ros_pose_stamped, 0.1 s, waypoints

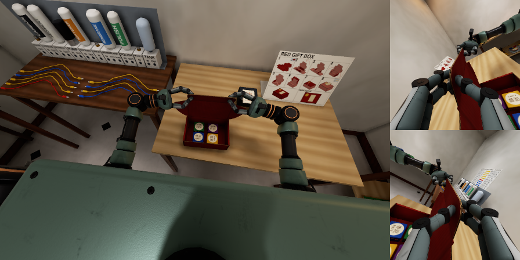R 522 -108 282, 25 97 0, 77 -20 61, 0, tips 0 -6 145, 12 11 147, -12 6 146. L 521 77 282, 26 -97 0, -77 -21 -61, 0, tips 0 7 145, 12 -10 147, -12 -5 146. Base. Camera 116 7 738, 46 5 -89, 12 -99 0
right_pose: {position: {x: 0.5216, y: -0.1083, z: 0.2823}, orientation: {x: -0.390, y: -0.588, z: -0.670, w: 0.229}}
right_gripper: {position: 0.0000}
right_thumb: {thumb_x: 0.0000, thumb_y: -0.0065, thumb_z: 0.1447}
right_index: {index_x: 0.0115, index_y: 0.0108, index_z: 0.1471}
right_middle: {middle_x: -0.0115, middle_y: 0.0056, middle_z: 0.1457}
left_pose: {position: {x: 0.5205, y: 0.0767, z: 0.2817}, orientation: {x: 0.394, y: -0.587, z: 0.670, w: 0.228}}
left_gripper: {position: 0.0000}
left_thumb: {thumb_x: 0.0000, thumb_y: 0.0072, thumb_z: 0.1447}
left_index: {index_x: 0.0115, index_y: -0.0101, index_z: 0.1467}
left_middle: {middle_x: -0.0115, middle_y: -0.0046, middle_z: 0.1461}
base: {forward: 0.0000, left: 0.0000, turn_left: 0.000}

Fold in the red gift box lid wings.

right_pose: {position: {x: 0.4890, y: -0.1089, z: 0.2664}, orientation: {x: -0.206, y: -0.675, z: -0.708, w: 0.026}}
right_gripper: {position: 0.0009}
right_thumb: {thumb_x: 0.0000, thumb_y: 0.0142, thumb_z: 0.1333}
right_index: {index_x: 0.0115, index_y: -0.0103, index_z: 0.1369}
right_middle: {middle_x: -0.0115, middle_y: -0.0067, middle_z: 0.1389}
left_pose: {position: {x: 0.4887, y: 0.0772, z: 0.2649}, orientation: {x: 0.206, y: -0.675, z: 0.708, w: 0.024}}
left_gripper: {position: 0.0001}
left_thumb: {thumb_x: 0.0000, thumb_y: -0.0134, thumb_z: 0.1326}
left_index: {index_x: 0.0115, index_y: 0.0099, index_z: 0.1377}
left_middle: {middle_x: -0.0115, middle_y: 0.0094, middle_z: 0.1391}
base: {forward: 0.0000, left: 0.0004, turn_left: 0.001}
